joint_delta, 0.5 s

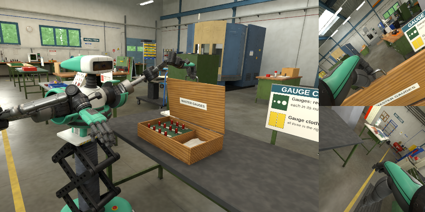R joints 110 93 -77 135 -108 76 -131, 443 -315 244, 17 -2 -99, 98 -9 17, 96, tips 15 -12 123, 21 106 124, 4 106 125, -13 107 121, -28 104 102. L joints 141 51 -104 90 46 -113 79, 546 413 435, 19 44 -88, -34 -81 -48, 0, tips 15 -43 123, 18 -52 124, 4 -46 123, -13 -49 121, -27 -57 109. Torso joints 226. Base. Camera 978 -843 573, -46 85 -25, 88 48 3

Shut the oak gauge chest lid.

R500502500502500499500500t500500500i500500501m500499500r500500500l500500500 L585459393576591477610501t504473486i502513495m501505498r501503499l500501500 B500500500
